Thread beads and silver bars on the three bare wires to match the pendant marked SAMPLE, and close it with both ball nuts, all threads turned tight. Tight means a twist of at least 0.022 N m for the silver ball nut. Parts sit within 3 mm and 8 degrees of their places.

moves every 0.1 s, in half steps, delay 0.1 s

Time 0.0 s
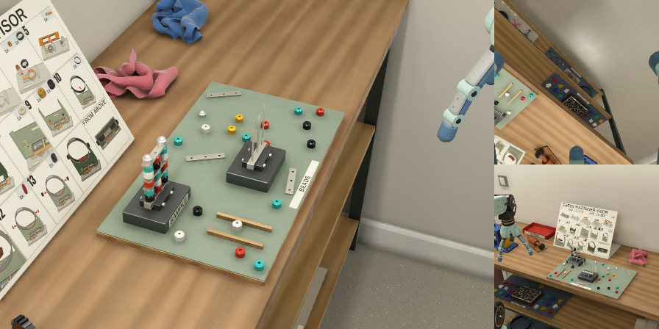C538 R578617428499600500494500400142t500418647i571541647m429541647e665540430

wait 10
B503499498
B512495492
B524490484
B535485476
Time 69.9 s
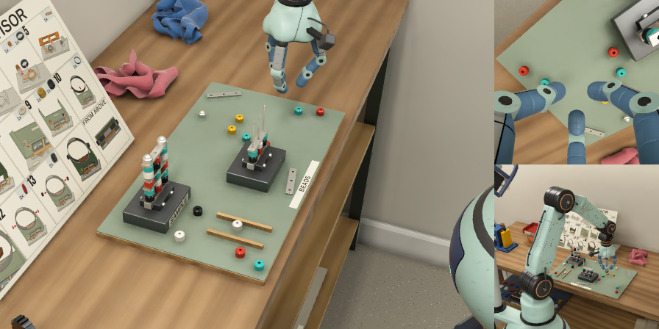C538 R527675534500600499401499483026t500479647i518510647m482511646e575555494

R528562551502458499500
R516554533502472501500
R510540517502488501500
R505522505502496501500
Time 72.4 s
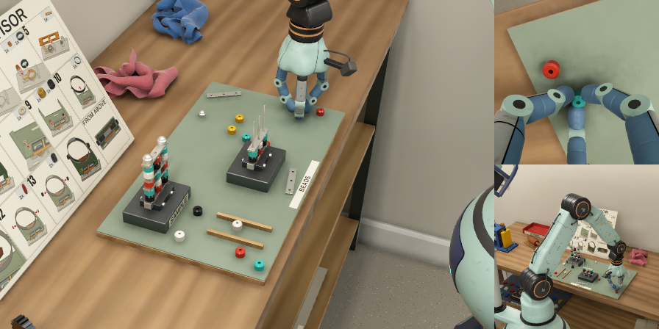C538 R533695544500600500409500458010t500488647i512507647m488507647e568564504

R500488500
R496466493
R489442478500498500500t500507496
R480428459500494500500m511494494
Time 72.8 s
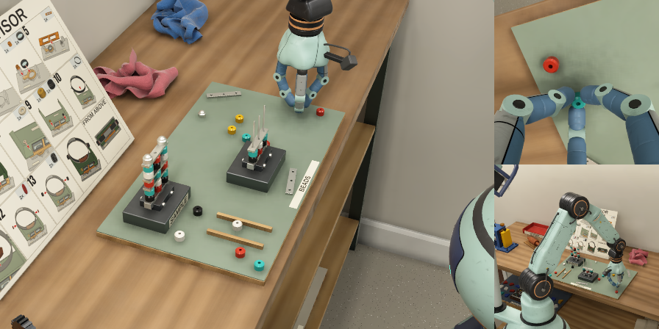C538 R532690543500600500410500457009t500489646i511506646m488507646e570562503

R473426441500488500500
R467430429498484499500
R465430422498484499500
R462436419500484500500
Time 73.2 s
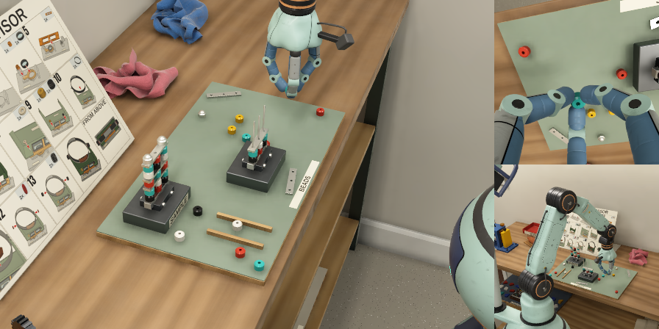C538 R525672527500600500415500448009t500489646i511506646m488507646e577552488

R460442417500484500500
R459452414498484499500
R459462412498484499500
R465482424498488499500
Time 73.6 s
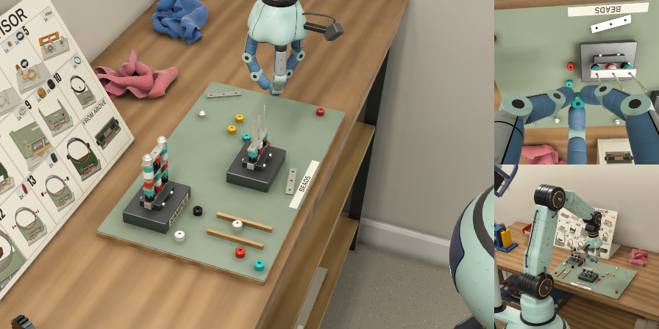C538 R516661508500600501422501438009t500489646i511506646m488507646e580548478

R477510448
R486522474
R494514490
R500504500i489496495
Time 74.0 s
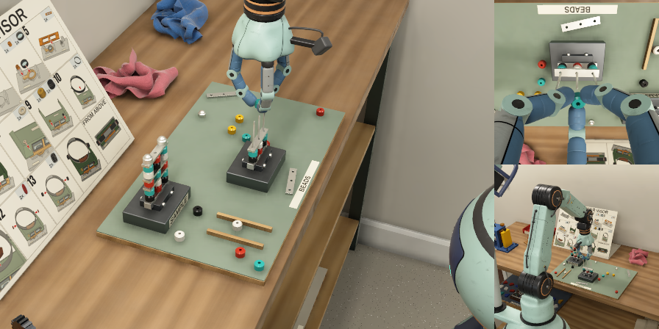C538 R512663500501600500423501436009t500489646i511506646m488507646e578549477

hold
hold
hold
R502506501
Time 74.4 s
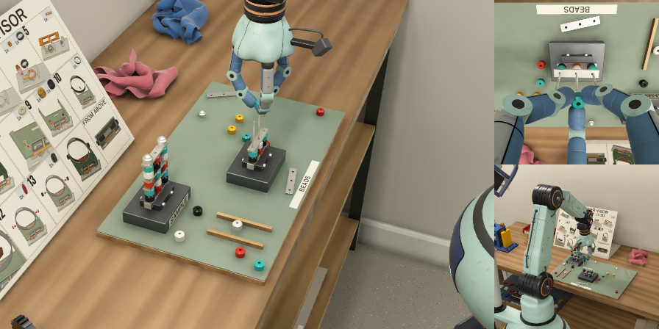C538 R512663501500600500423500436009t500489646i511507646m488507646e578549477

R506510502
R503508503
R501504502
R500508500
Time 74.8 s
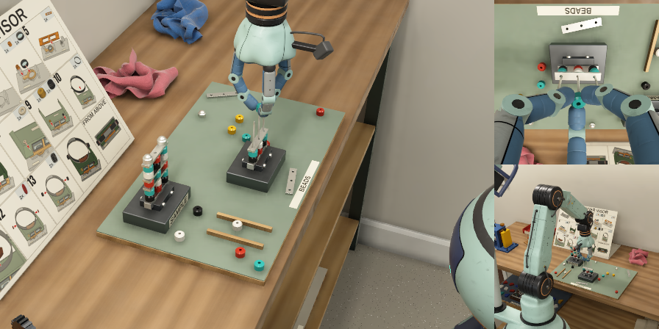C538 R513665501500600500423500436009t500489646i511507646m488507646e577549477

R501512498
R500512500
R500510500
hold
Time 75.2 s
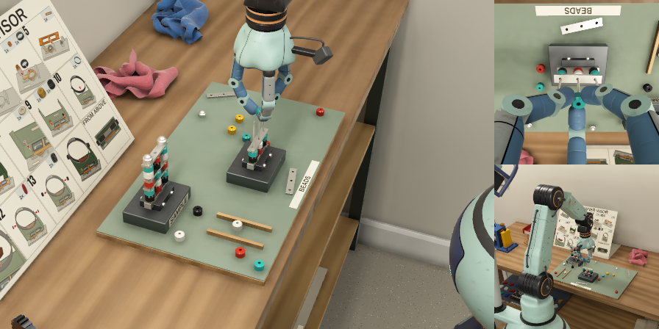C538 R513667501500600500423500436009t500489646i511507646m488507646e576550478

R500502500
hold
hold
R500520500
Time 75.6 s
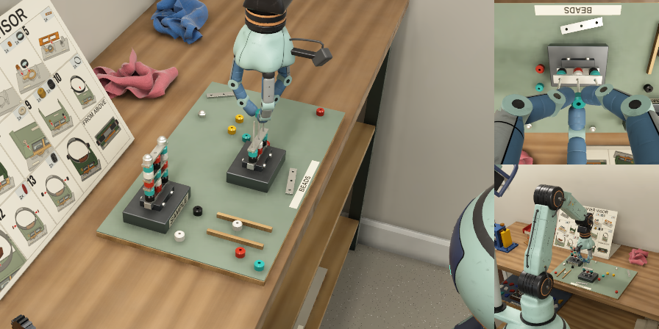C538 R513668501500600500423500436009t500489646i511507646m488507646e576550478

R502540501
R500548500
R500544500
R502528501t500506498i489494494
